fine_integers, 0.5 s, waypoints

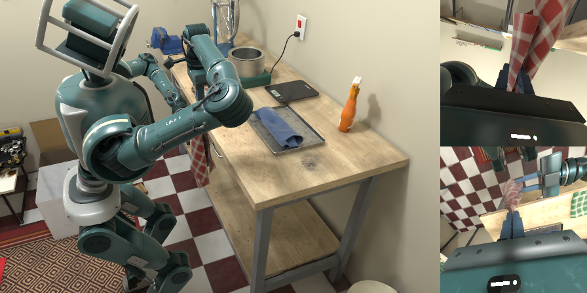R 312 -48 1134, 1 0 -100, 4 100 0, 2. L 283 -18 972, 0 -98 -21, 100 0 -1, 20. Base. Camera 68 -913 1647, 26 75 -61, 94 -34 -1
31188,-4758,113441,675,31350,24,170,28257,-1756,97247,13654,13677,-11067,1987,0,0,0

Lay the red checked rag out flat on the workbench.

31195,-4757,113456,687,31350,21,323,28279,-1037,91772,13653,13684,-11056,1987,-2,18,0
